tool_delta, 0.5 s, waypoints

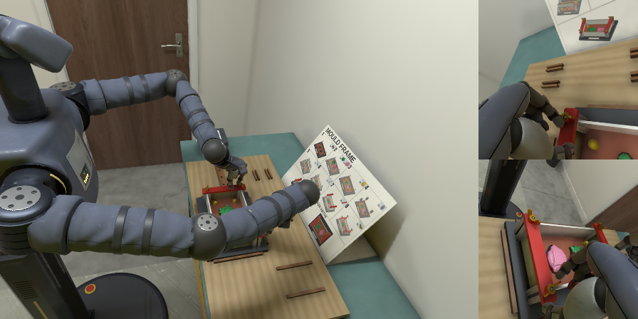R 115 737 598, 1 100 0, -89 1 46, 21, tips 15 24 124, 14 75 126, 6 44 75, -10 40 66, -21 39 59. L 39 738 800, -1 100 0, -64 -1 -77, 13, tips 15 -24 124, 16 -61 123, 6 -43 74, -10 -40 66, -22 -39 60. Base. Camera 847, 4 62 79, 100 -7 0

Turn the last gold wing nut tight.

R501504503500500500498t500500500i501495499m500500500r500500500l500500500 L513485502500501495512t499500500i497475503m500500500r500500500l500500499 B501500499
